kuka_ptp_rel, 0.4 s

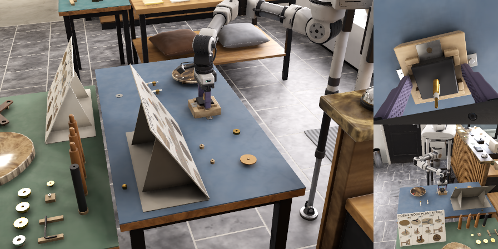R joints 39 97 -97 111 -85 82 55, 686 128 47, -1 0 -100, 28 -96 0, 76. Torso joints 642. Base. Camera 678 1563 834, 5 -85 -53, -100 -4 -3

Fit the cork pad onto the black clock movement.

PTP_REL {A1 0.42, A2 2.95, A3 4.00, A4 -0.06, A5 4.16, A6 2.70, A7 -0.40}
